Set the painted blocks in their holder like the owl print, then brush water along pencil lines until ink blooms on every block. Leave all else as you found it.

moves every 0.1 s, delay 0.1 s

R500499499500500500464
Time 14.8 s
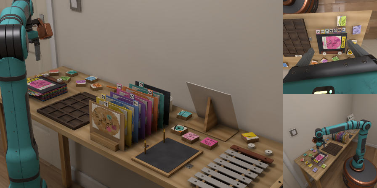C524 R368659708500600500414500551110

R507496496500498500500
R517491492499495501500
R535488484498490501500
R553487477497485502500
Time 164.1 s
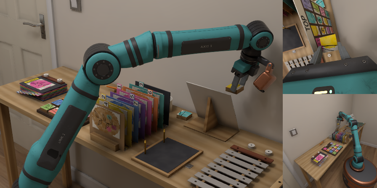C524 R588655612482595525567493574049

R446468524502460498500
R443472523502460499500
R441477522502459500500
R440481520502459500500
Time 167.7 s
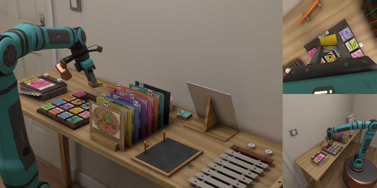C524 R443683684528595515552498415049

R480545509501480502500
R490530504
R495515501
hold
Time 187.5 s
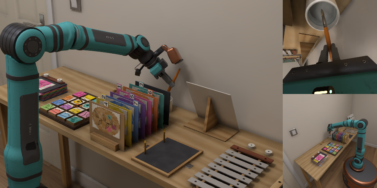C524 R534677669567575499502500600012

R498469500
R496459500
R490459500500498501500
R475468503501495504500
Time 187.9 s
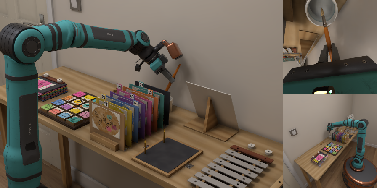C524 R534671669567575499502500600012

R457478506501490507500
R438486507502486510500
R425491507502483511500
R418495504501481512500
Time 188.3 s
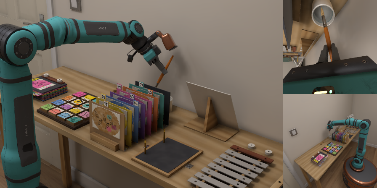C524 R523662670562578505493499600012

R416498500499480513500
R417506491498479513500
R420514483496479513500
R424523474495479512500
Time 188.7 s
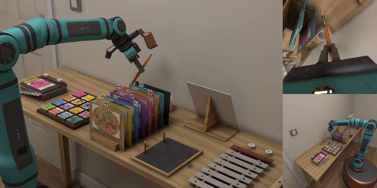C524 R497662671549586516473497596012

R429529468494479511500
R432534465493479510500
R436535465493480508500
R447534471494484506500
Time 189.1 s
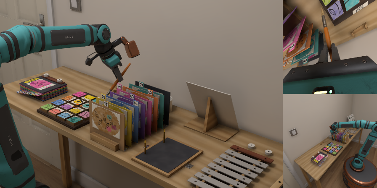C524 R474670662534592520451499587012

R461531479496488505500
R478522487497493503500
hold
R496504497
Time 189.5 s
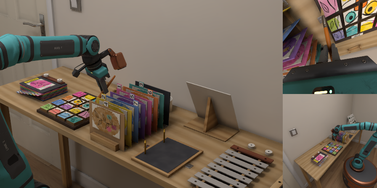C524 R459680654526595520438500579012

hold
hold
hold
R499502499
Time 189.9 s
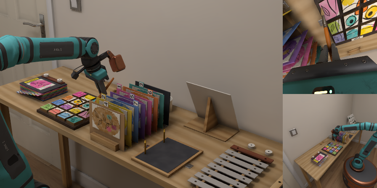C524 R458682654525595519438500578012

R499504499
R499506499
R500505500
R501503504501500500500
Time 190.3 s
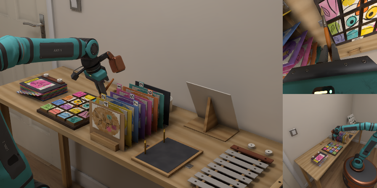C524 R458683654525595519438500578012

R503501509
R504501512
R505500514
R505499514
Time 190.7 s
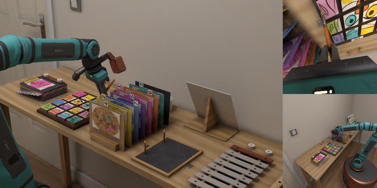C524 R459684656525595520437500578012

R505499514501500499500
R505499514
R503499513
R492498506
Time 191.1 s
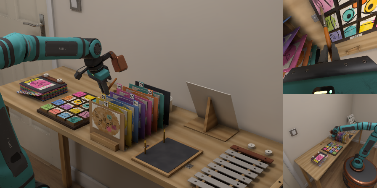C524 R461684661525595520437500578012

R479497499
R468498492
R466500491
R478501497
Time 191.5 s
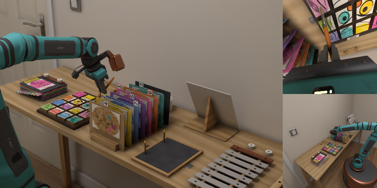C524 R456684662526594521438500578012

R493501504501500500500
R505500509
R511500510
R513499509
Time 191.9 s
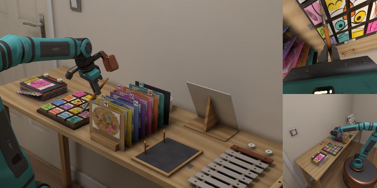C524 R452684662526594521437500578012

R513499507
R508497498500500499500
R501496487
R496497478
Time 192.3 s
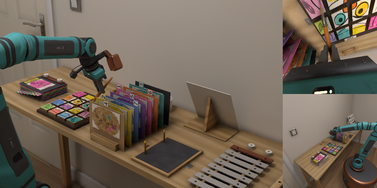C524 R456684665526594521437500578012

R494500476
R498501485
R502501496
R506500506
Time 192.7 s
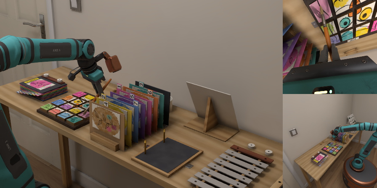C524 R455684658527594522437500578012

R507500511
R506499512501500499500
R504499513
R503499513
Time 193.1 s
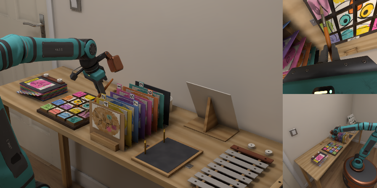C524 R457685661527594521437500578012

R503499514
R505499512
R507499510
R510499508
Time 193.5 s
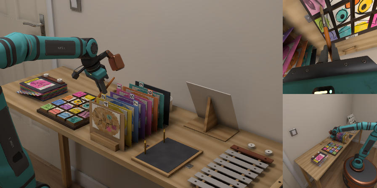C524 R458684666527594522437500578012

R511500507
R512499507
R512499507501500499500
R512498507
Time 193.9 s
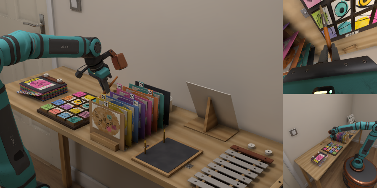C524 R461685668527594522437500578012

R512499507
R511499508
R510500509
R509499510
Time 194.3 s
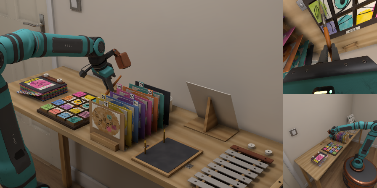C524 R466685671528593523437500578012

R509499510
R509499511
R509499511501500499500
R508499511
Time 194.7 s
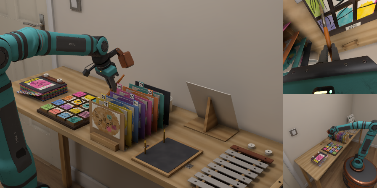C524 R469685675528593523437500578012

R507499511
R507499512
R507499513
R506499513
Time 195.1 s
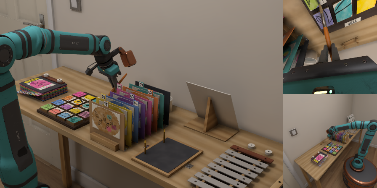C524 R471685678528593523437500578012

R506499513
R506499512
R507499512
R508499511
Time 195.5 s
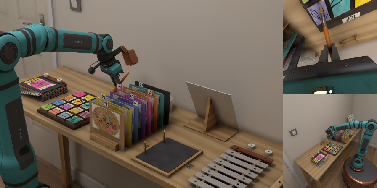C524 R474685683528593523437500578012

R509499510501500499500
R510500509
R511499509
R512499508
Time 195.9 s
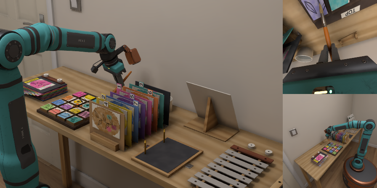C524 R476685686529593524437500578012

R511499507
R503498504
R494497501
R487497498
